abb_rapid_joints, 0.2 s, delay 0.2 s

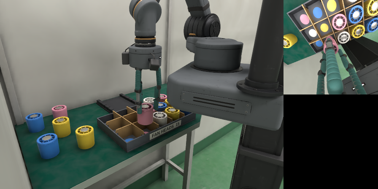R joints 57 -123 21 135 -8 28 61, 252 109 122, 1 0 -100, -3 -100 0, 56. Torso joints 781. Base. Camera -38 618 389, 48 -80 -36, -86 -51 -1
MoveAbsJ [56.8,-123.3,20.6,135.1,-7.7,27.9,61.4], vmax, fine, tool0;
g_MoveTo 56.3;
Set_torso [781.1];
Set_base [0.0,0.0,0.0];

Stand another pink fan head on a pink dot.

MoveAbsJ [59.1,-124.8,30.5,135.6,-4.9,15.6,64.2], vmax, fine, tool0;
g_MoveTo 50.5;
